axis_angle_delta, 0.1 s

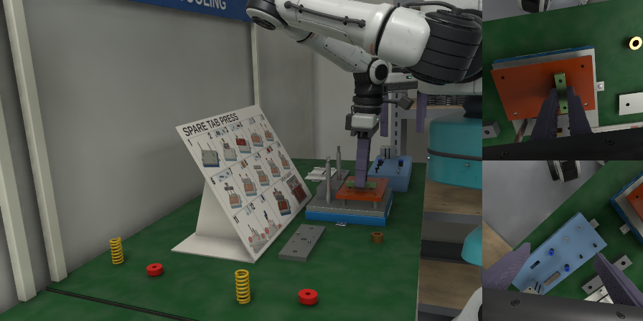R 364 -236 163, 0 0 -100, 43 90 0, 109. L 312 53 86, 8 3 -100, -41 91 0, 15. Base. Camera -244 907 370, 74 -64 -22, -66 -75 -6

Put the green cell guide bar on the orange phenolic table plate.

left position: 0.0 0.1 -0.1; gripper: 0.0
base: 0.0 0.0 0.0
